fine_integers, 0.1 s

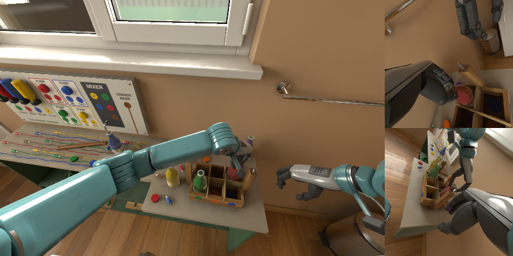R 360 -261 192, 0 0 -100, 62 78 0, 35, tips 15 22 124, 21 72 125, 4 72 125. L 456 -116 162, 2 0 -100, -68 73 -1, 18, tips 15 -29 124, 21 -62 126, 4 -62 125. Base. Camera 127 11 640, 72 10 -69, 14 -99 0
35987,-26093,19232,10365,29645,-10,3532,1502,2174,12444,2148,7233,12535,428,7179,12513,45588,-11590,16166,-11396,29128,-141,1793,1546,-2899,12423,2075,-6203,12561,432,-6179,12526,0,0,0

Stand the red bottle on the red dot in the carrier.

35965,-26088,19240,10365,29642,-10,3525,1552,2112,12429,2142,7290,12556,406,7209,12508,45624,-11581,15976,-11409,29127,-121,265,1671,-4425,11987,2045,-5030,12165,425,-5729,12342,0,19,0
